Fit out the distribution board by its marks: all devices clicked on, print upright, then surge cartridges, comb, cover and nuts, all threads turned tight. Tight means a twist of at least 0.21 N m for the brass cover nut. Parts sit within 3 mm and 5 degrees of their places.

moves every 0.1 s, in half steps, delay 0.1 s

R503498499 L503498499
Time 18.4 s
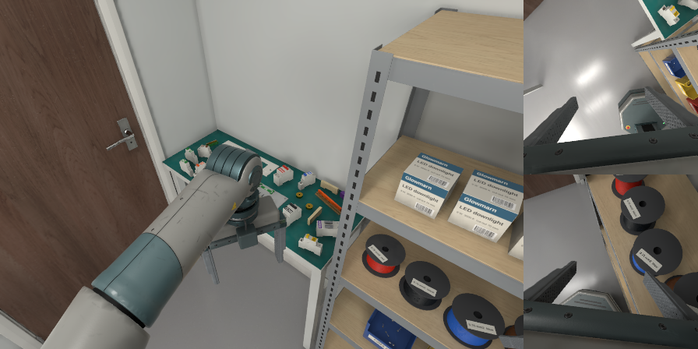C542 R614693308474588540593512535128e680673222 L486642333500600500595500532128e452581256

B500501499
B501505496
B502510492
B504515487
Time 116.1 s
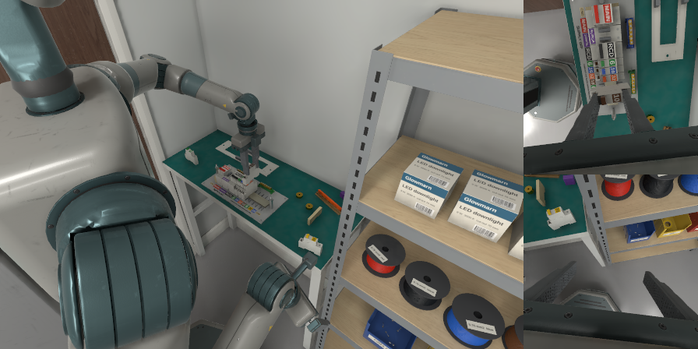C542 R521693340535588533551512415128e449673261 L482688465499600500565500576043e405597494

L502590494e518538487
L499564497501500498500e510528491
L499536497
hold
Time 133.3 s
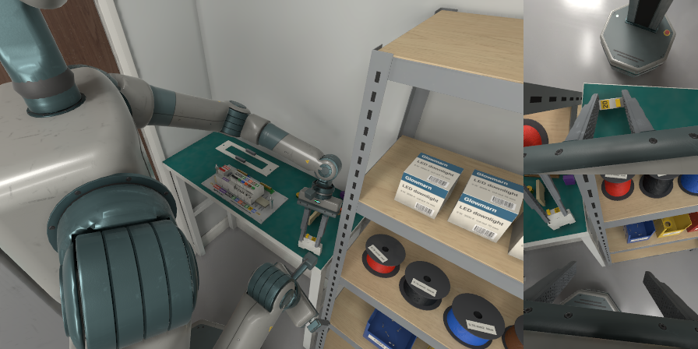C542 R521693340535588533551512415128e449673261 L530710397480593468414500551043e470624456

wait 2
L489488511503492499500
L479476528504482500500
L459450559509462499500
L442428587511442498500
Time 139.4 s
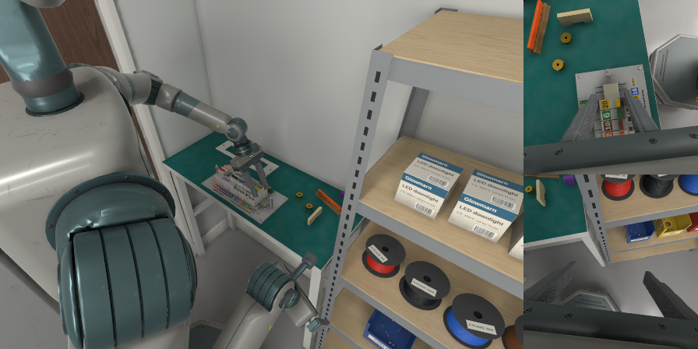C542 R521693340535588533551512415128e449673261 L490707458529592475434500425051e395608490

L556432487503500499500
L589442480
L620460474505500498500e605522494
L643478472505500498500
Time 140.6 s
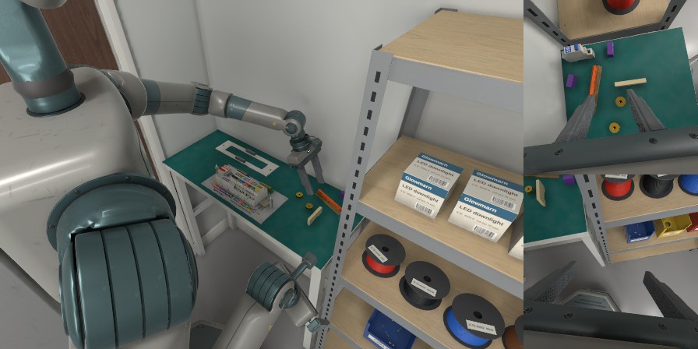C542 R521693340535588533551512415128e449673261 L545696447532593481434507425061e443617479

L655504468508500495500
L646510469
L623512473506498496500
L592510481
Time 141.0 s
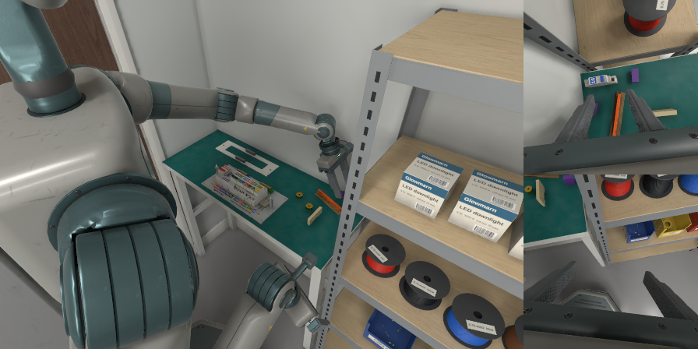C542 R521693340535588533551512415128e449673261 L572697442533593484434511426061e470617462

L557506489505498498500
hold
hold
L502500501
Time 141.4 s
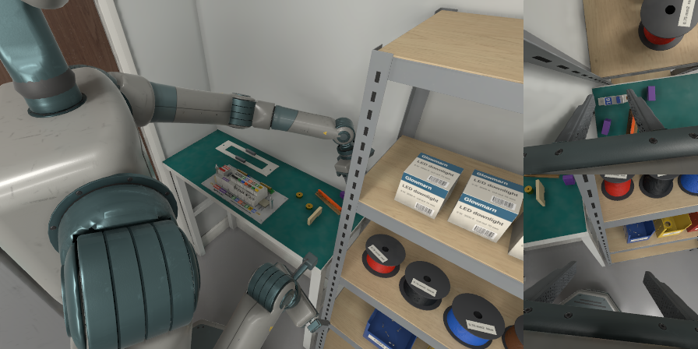C542 R521693340535588533551512415128e449673261 L582698440534593487434513426061e476617456

L500498500501500498500
hold
hold
L496516499
L496534499
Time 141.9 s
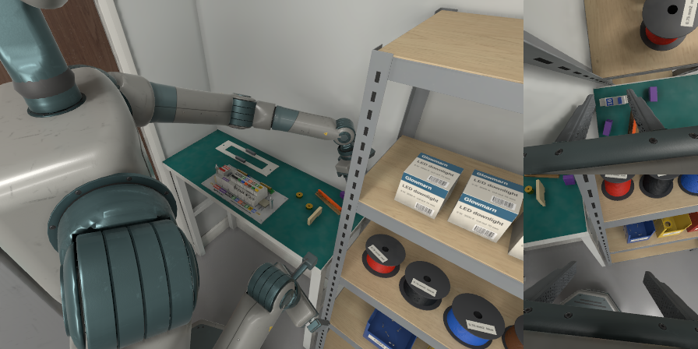C542 R521693340535588533551512415128e449673261 L583698440535593487435514426061e476617456

L496548499
L499550497
L498540499
L498530499
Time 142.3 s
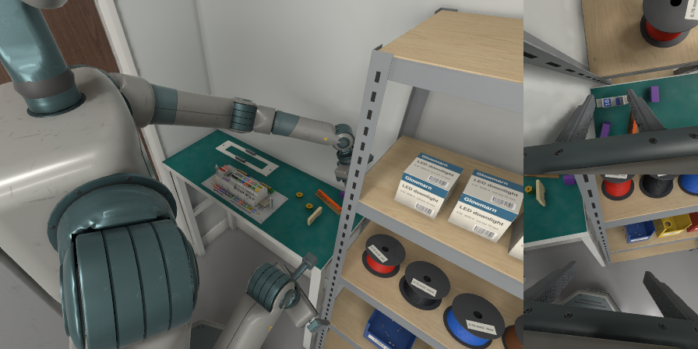C542 R521693340535588533551512415128e449673261 L582705440535593487434514426061e477620453

hold
hold
hold
L498500499500500500470
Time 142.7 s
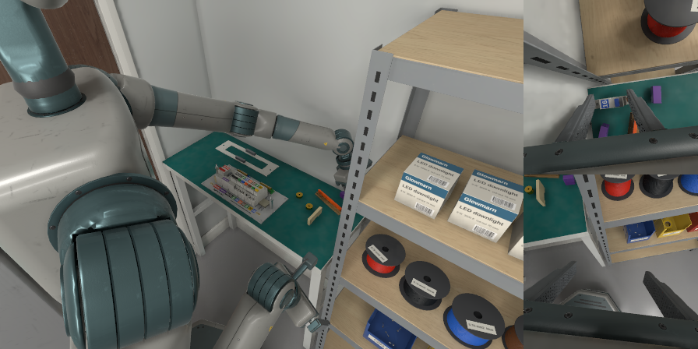C542 R521693340535588533551512415128e449673261 L582709440535593487435514426061e477621451

L498498499
hold
hold
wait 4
L496498500
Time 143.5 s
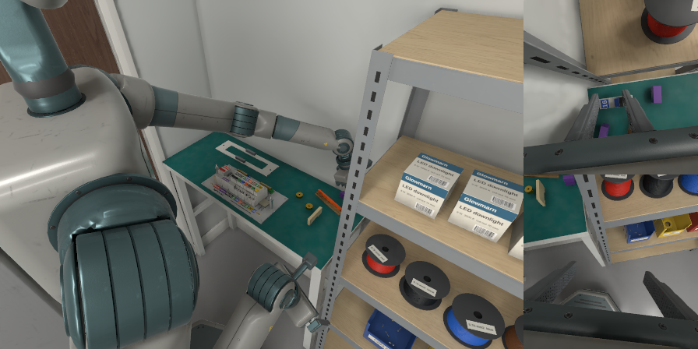C542 R521693340535588533551512415128e449673261 L582709440535593487435514426044e477621451

hold
hold
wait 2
L497484501
L496468500
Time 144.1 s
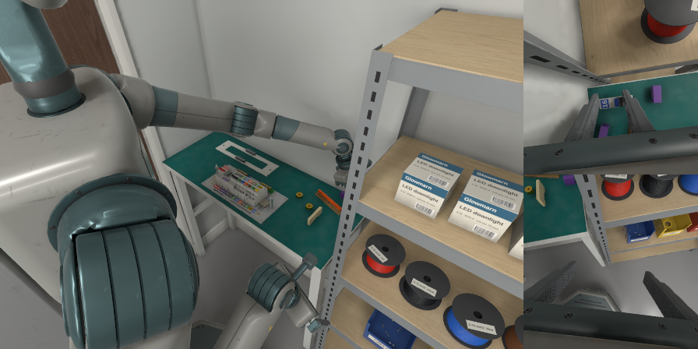C542 R521693340535588533551512415128e449673261 L582709440535593487434514426044e477621451

L491436501
L478408501
L449384506
L417376512
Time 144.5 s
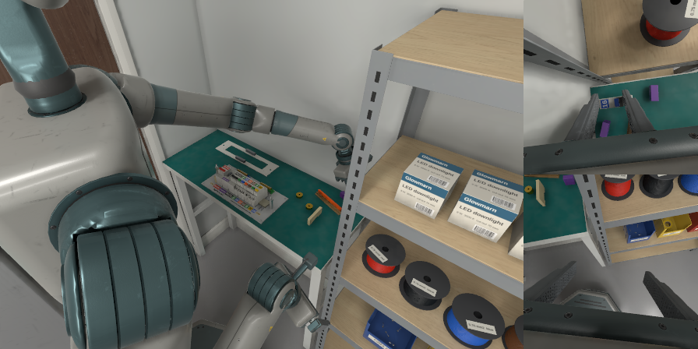C542 R521693340535588533551512415128e449673261 L581702441535593487435514426044e475619456

L380392517500502500500
L354416520e377464608
L338448523
L333474523
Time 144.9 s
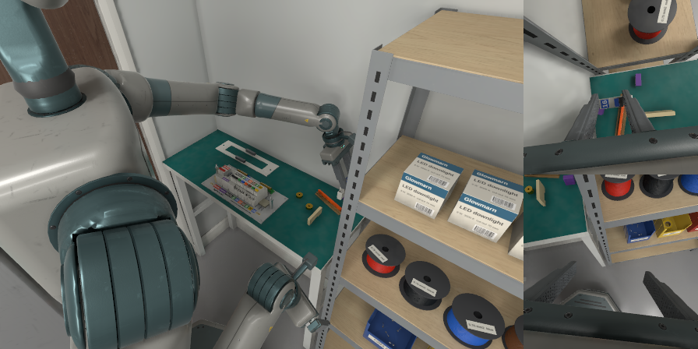C542 R521693340535588533551512415128e449673261 L563684444535593488435515426044e455611476

L331490525
L332496523
L332498523
L332502523e351474545
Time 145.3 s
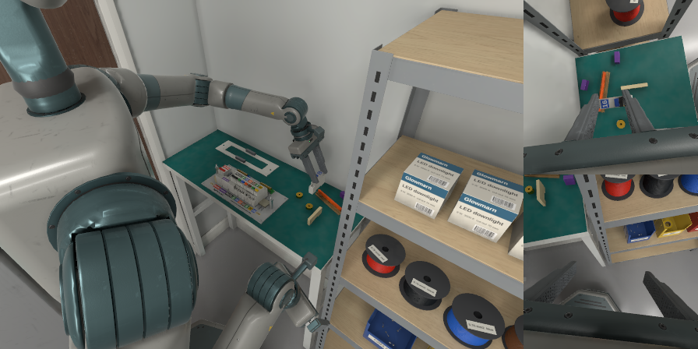C542 R521693340535588533551512415128e449673261 L538681448535593488434515426044e432610486

L332506523
L333516523
L343538521
L363560519
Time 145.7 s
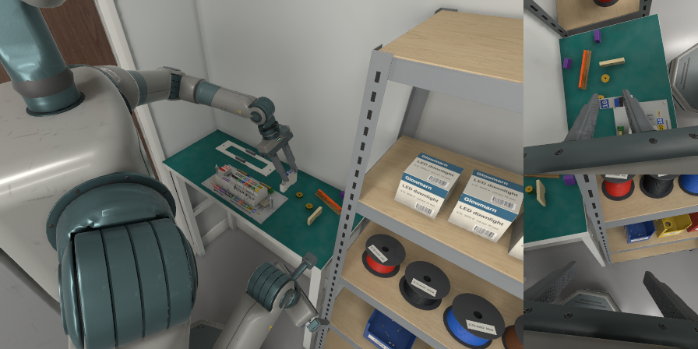C542 R521693340535588533551512415128e449673261 L512683452535593487434515426044e408605491

L395582512
L429592508e452514493
L461580502
L481560499
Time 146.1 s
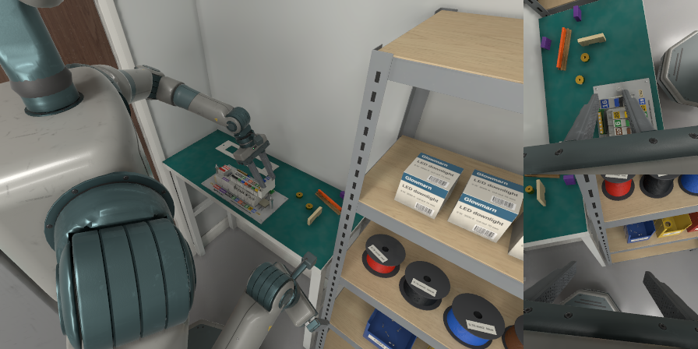C542 R521693340535588533551512415128e449673261 L495696454535593487434514426044e397606491

L493534497
hold
hold
hold
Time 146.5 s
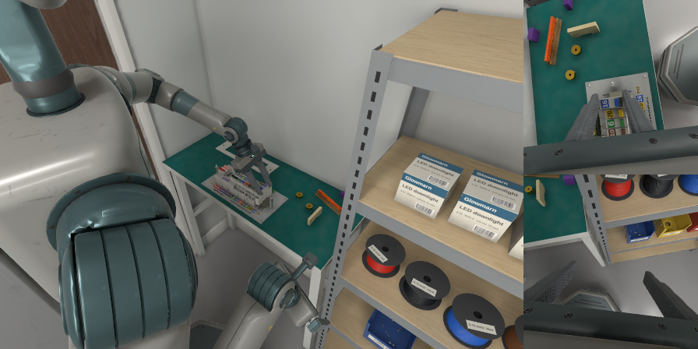C542 R521693340535588533551512415128e449673261 L494702454535593487434514426044e396608490

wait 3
L501496496
hold
hold
L501498498
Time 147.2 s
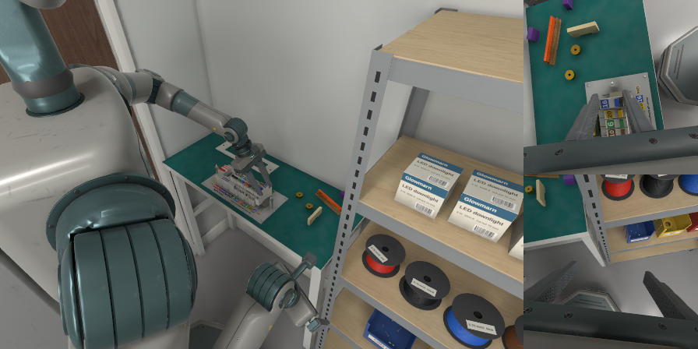C542 R521693340535588533551512415128e449673261 L494702454535593487434514426044e397608490

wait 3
L494506500
L491512501
L490518503
L494520500
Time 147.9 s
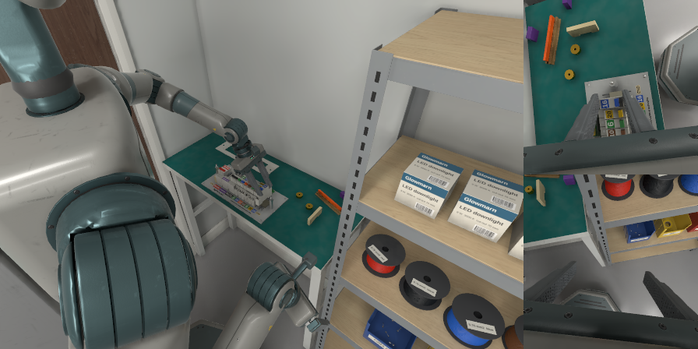C542 R521693340535588533551512415128e449673261 L494703454535593487434514426044e396609490

L496520499
L499520497
L499520497
L499522497
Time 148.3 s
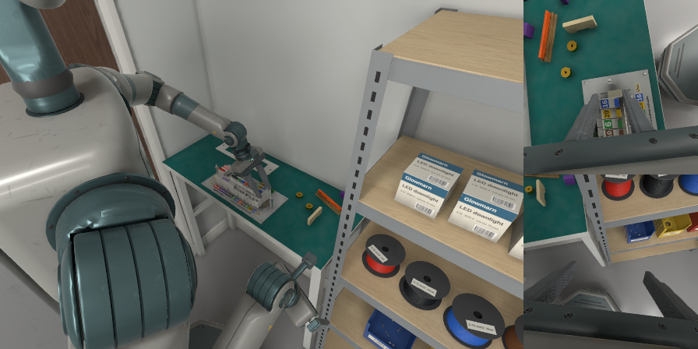C542 R521693340535588533551512415128e449673261 L493706455535593487434514426044e396610489

L499522497
L498528499
hold
L499526497
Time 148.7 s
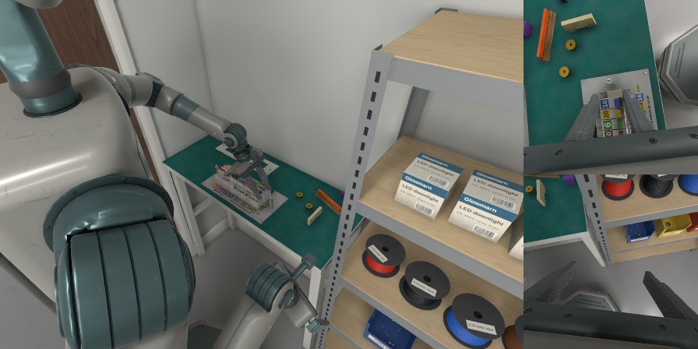C542 R521693340535588533551512415128e449673261 L493708455535593487434514426044e397611489

L499516497
L499506497
L499500497
L499496497
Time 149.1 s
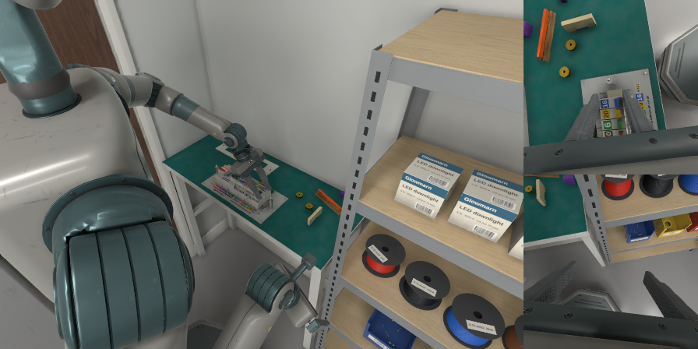C542 R521693340535588533551512415128e449673261 L493708455535593487434514426044e396611489

hold
hold
hold
hold
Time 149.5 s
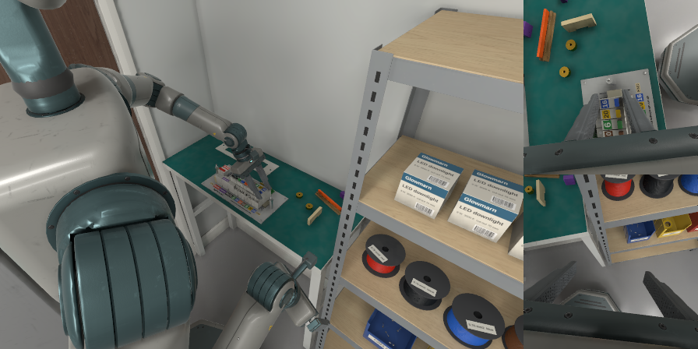C542 R521693340535588533551512415128e449673261 L493708455535593487434514426044e396611489

L501496498500500500510
L501496498500500500508
hold
L499498497
L499492497e505492504
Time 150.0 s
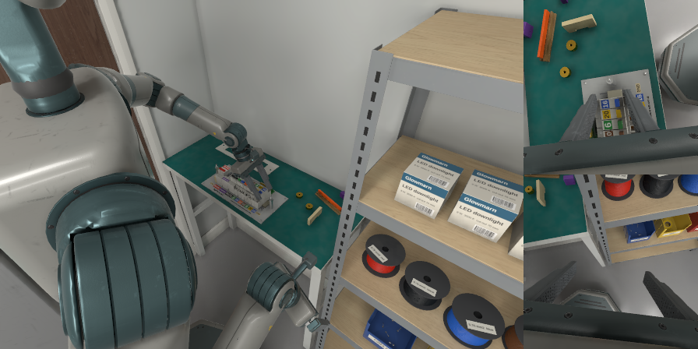C542 R521693340535588533551512415128e449673261 L493707455535593487434514426052e396611489

L499478497
L503454497504508501500
L509428493508520501500
L522420487517540500500
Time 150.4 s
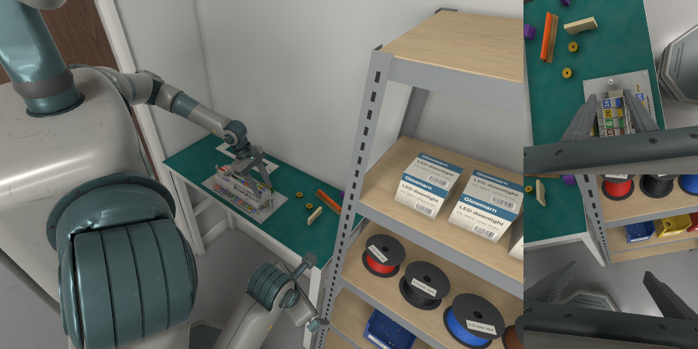C542 R521693340535588533551512415128e449673261 L494702455534593487432515429052e397608490

L537428480526564499500
L548450473532586499500e576486507
L559472468536604501500e597492502
L563488468538612501540e608494497
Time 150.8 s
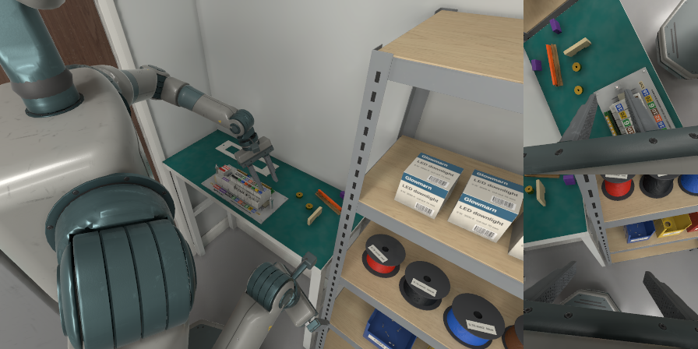C542 R521693340535588533551512415128e449673261 L500693451530595488410524464052e406605492

L565496469538616501540e612496492
L563498468536618501540e613492489
L563498468533618502510e612490486
L564498466531620503500e613486482
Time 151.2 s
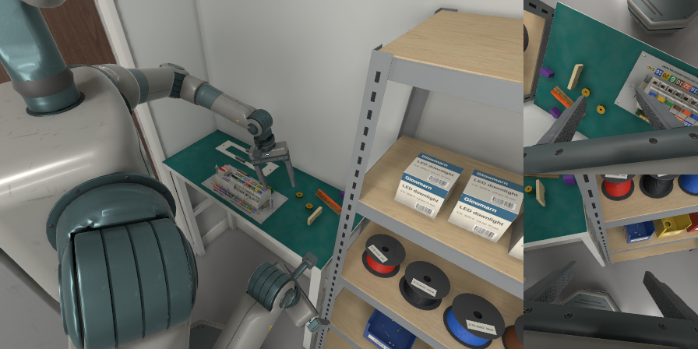C542 R521693340535588533551512415128e449673261 L509693447523597491405524521095e419605491

L565498469531620503500e613486476
L566500467528620504500e613482472
L565506469526620505500e613480467
L566518467521622506500
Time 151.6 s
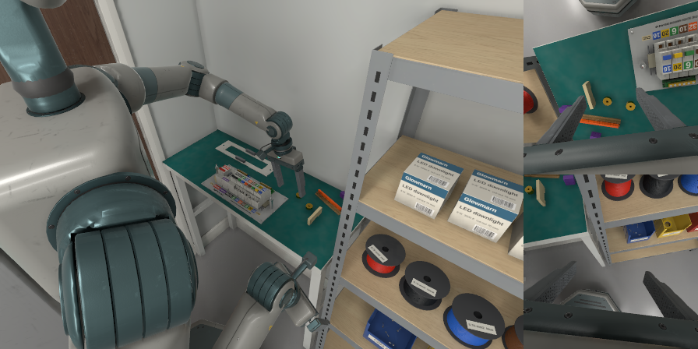C542 R521693340535588533551512415128e449673261 L520693443516599494438515577095e436602488

L565534469519622507500
L563548468518622509500
L563560468516622508500
L563564468514620509500
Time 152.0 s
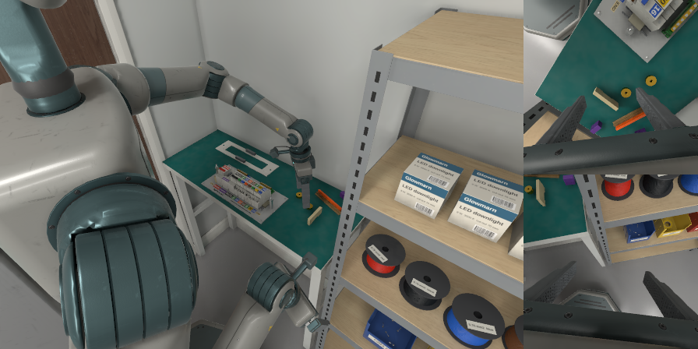C542 R521693340535588533551512415128e449673261 L531700437507600497506503600095e458602478

L561564469510614508500
L550556474508598507500
L537542480504574506500
L524526488503548503500
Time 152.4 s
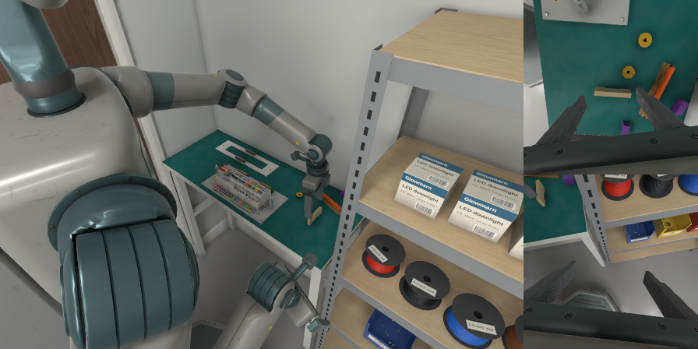C542 R521693340535588533551512415128e449673261 L539709434501600499554500584095e468605470

L513512494502526501500
hold
hold
hold
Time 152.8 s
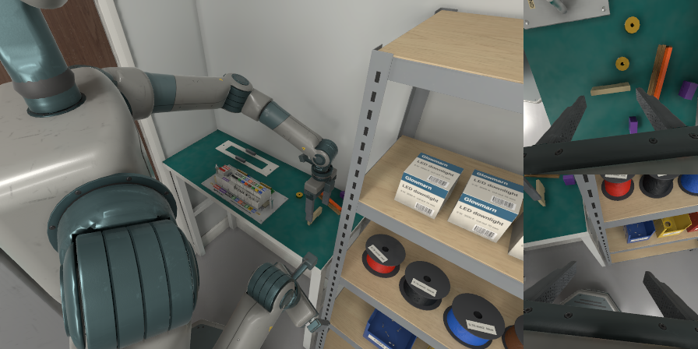C542 R521693340535588533551512415128e449673261 L542711433500600500567500574095e473606465

hold
hold
hold
L496498500
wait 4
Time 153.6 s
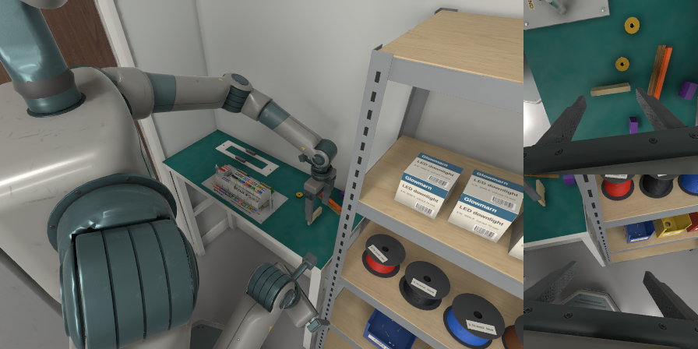C542 R521693340535588533551512415128e449673261 L542712433500600500567500574095e473606466

L498512499
L499526502502500501500
L499536502
L499538502
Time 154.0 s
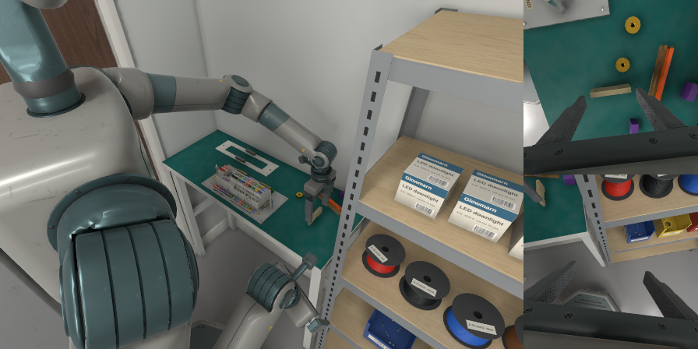C542 R521693340535588533551512415128e449673261 L542715433500600500567500574095e473608464

L499532497500500500500
L499524497
hold
L498504499
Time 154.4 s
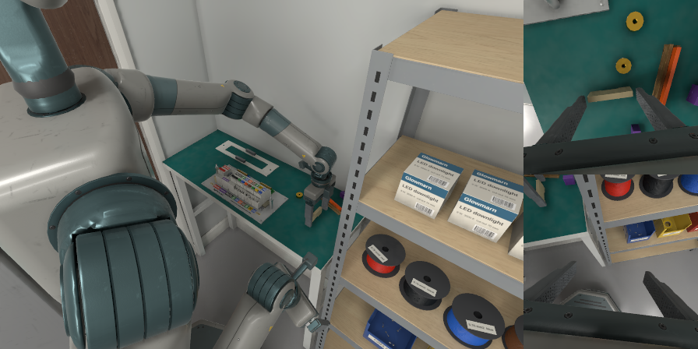C542 R521693340535588533551512415128e449673261 L542719433500600500567500574095e473611463

hold
L498498499500500500471
hold
L498498499
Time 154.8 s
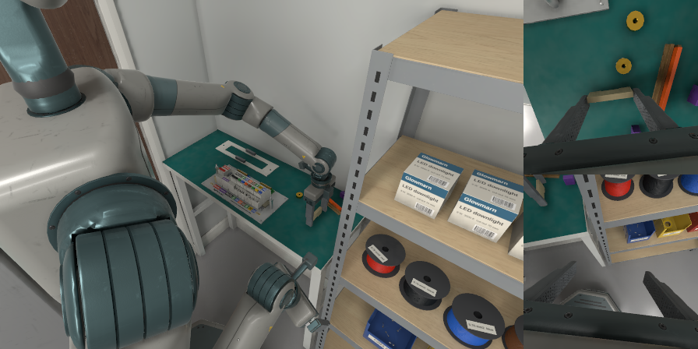C542 R521693340535588533551512415128e449673261 L542720433500600500567500574079e473611462

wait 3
L489486502
L476470508e486476525
L453438519e468454552
L432410528
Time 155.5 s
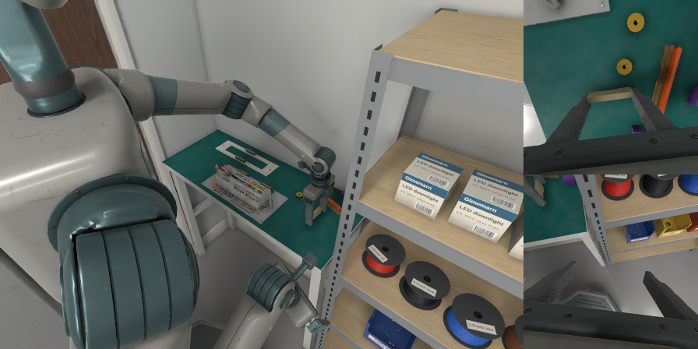C542 R521693340535588533551512415128e449673261 L540717434500600500567500574079e471608466

L410388537
L395378542
L388392544
L385416545
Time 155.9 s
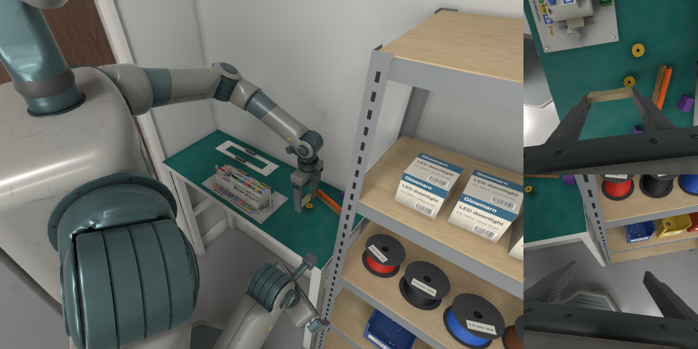C542 R521693340535588533551512415128e449673261 L529703439501600501567499574079e462599477

L383454544
L385488545
L391528541e410502535
L405558537e425516523
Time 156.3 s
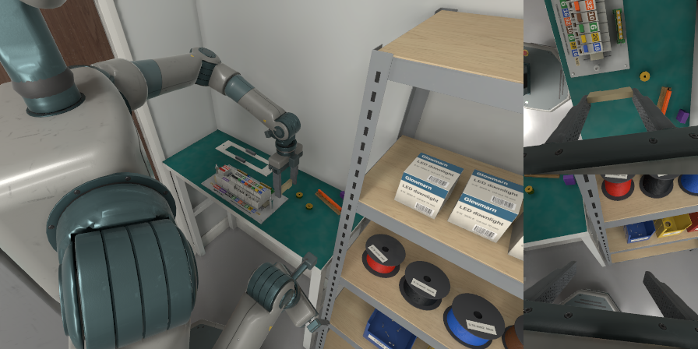C542 R521693340535588533551512415128e449673261 L511693446500600500567500574079e445592487

L428580527e452532508
L451590518e474544497
L473580509e490540492
L489558502
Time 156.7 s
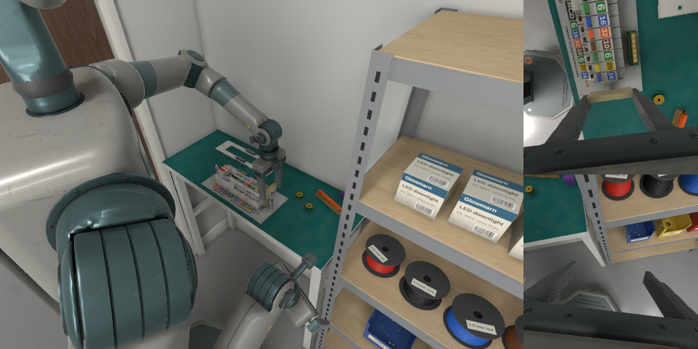C542 R521693340535588533551512415128e449673261 L498704451499600500567500574079e436596490

L496532499
L497514497
hold
hold
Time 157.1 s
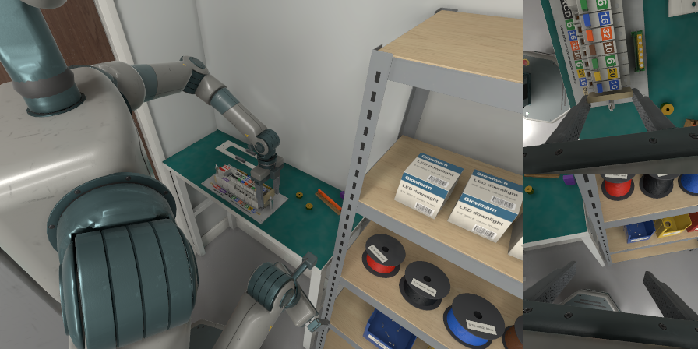C542 R521693340535588533551512415128e449673261 L497712451500600500567500574079e435600489

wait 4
L501498498
hold
hold
hold
L496508500
L490516505
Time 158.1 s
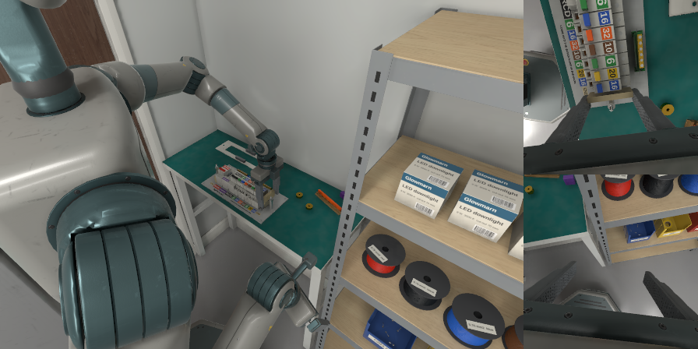C542 R521693340535588533551512415128e449673261 L497712452500600500567500574079e436600489

L490522505
L492522504501498498500
L496520500
L498520499
